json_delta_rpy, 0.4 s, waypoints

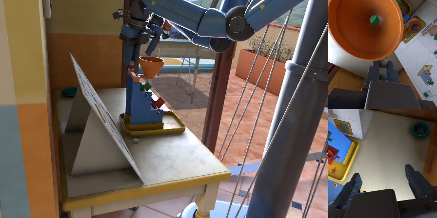R 390 -466 235, 52 27 -81, 46 -89 0, 94. L 499 -233 245, 10 -18 -98, 89 46 0, 17. Base. Camera 757 700 471, -37 -84 -39, -93 36 9

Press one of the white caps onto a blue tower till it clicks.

{"right": {"position": {"x": 0.2, "y": 0.2, "z": 0.1}}, "left": {"position": {"x": -0.4, "y": 0.3, "z": -9.4}, "rotation": {"roll": -0.1, "pitch": 0.0, "yaw": 0.0}, "grip": 0.09}, "base": {"forward": 0.1, "left": 0.1, "turn_left": 0.0}}
